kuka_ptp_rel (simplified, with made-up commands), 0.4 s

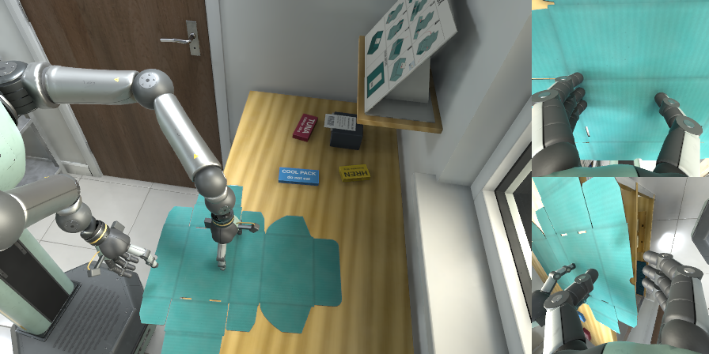R joints 110 -9 -124 121 -63 -27 30, 436 33 860, 50 6 -87, -86 -10 -50, 66, tips 0 -42 145, 23 41 146, 0 41 146, -23 41 146. L joints 93 19 -117 68 -67 11 -123, 633 173 819, 1 1 -100, 11 -99 -1, 104, tips 0 62 145, 23 -60 147, 0 -60 147, -23 -60 146. Torso joints 709. Base. Camera 888 -352 1810, -17 63 -76, 96 27 1

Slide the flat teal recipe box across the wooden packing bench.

R: GRIP(66.2)
L: PTP_REL {A1 -0.11, A2 0.23, A3 0.11, A4 0.19, A5 0.13, A6 0.09, A7 0.02}
L: GRIP(103.6)
